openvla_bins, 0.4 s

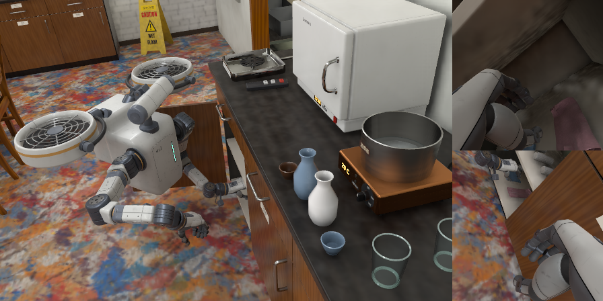R -118 298 1359, 10 83 54, 55 -50 67, 30, tips 15 24 124, 21 69 126, 4 69 125, -13 69 122, -27 72 110. L 133 216 1962, 73 47 50, -65 71 28, 35, tips 15 -22 124, 21 -72 125, 4 -72 125, -12 -72 122, -28 -75 110. Camera 1494, -10 -83 -55

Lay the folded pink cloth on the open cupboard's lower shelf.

128 128 128 128 128 128 80 128 128 128 128 128 128 128 128 128 128 128 128 128 128 128 115 141 116 131 153 142 94 128 128 128 128 128 128 128 128 128 128 128 128 128 128 128
